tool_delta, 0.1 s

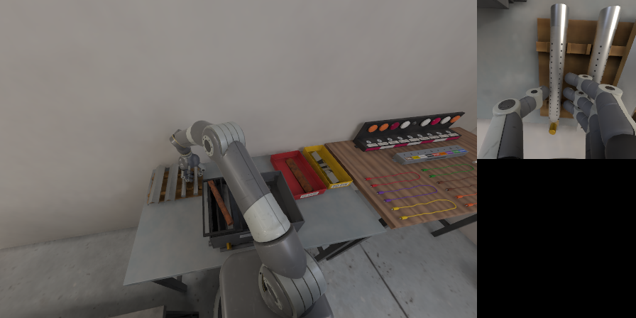R -266 767 607, 5 100 1, -98 5 -17, 25, tips 0 -26 176, 30 24 178, 0 23 179, -30 26 178. Base. Camera 788, 0 72 70, 100 0 0

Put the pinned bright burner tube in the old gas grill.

R500498503500500500481t500501499i500501500m500500499r500499499 B500500500
